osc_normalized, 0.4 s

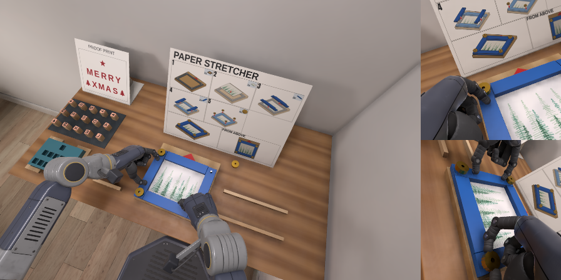R 334 -55 832, 0 1 -100, 70 71 0, 5, tips 7 32 107, 29 60 108, 6 44 69, -10 41 61, -22 41 55. L 412 128 846, -1 -42 -91, -100 3 0, 48, tips 17 -4 123, 15 -90 124, 7 -43 74, -10 -40 66, -21 -39 59. Base. Camera 261 -104 1470, 45 12 -88, 33 -94 4

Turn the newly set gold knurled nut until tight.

[0.000, 0.000, 0.000, 0.000, 0.000, 0.000, 1.00, 0.036, -0.010, -0.007, -0.033, 0.016, -0.003, 0.000, 0.000, 0.000, 0.000, 0.000, 0.000, 0.000, -0.001, 0.007, 0.000, 0.000, 0.000, 0.000, 0.000, 0.000, 0.02, 0.000, -0.019, -0.004, 0.000, 0.000, 0.000, 0.000, 0.000, 0.000, 0.000, 0.000, 0.000, 0.000, 0.000, 0.000, 0.000, 0.000, 0.000]
